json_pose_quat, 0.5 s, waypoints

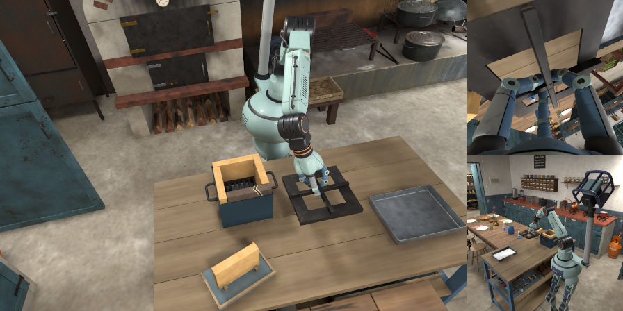R -103 -640 207, 30 -29 -91, 65 -64 41, 14, tips 0 -9 145, 16 6 147, -17 5 147. Base. Camera -434 -1235 1006, 7 72 -69, 98 -18 -8
{"arm": {"position": [-0.103, -0.640, 0.207], "rotation": [0.194, 0.901, 0.380, 0.083], "gripper": 0.014, "thumb": [0.000, -0.009, 0.145], "index": [0.016, 0.006, 0.147], "middle": [-0.017, 0.005, 0.147]}, "base": [0.000, 0.000, 0.000]}

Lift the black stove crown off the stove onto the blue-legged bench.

{"arm": {"position": [-0.059, -0.667, 0.114], "rotation": [0.197, 0.898, 0.383, 0.087], "gripper": 0.020, "thumb": [0.000, 0.014, 0.129], "index": [-0.018, -0.011, 0.121], "middle": [0.017, -0.010, 0.121]}}
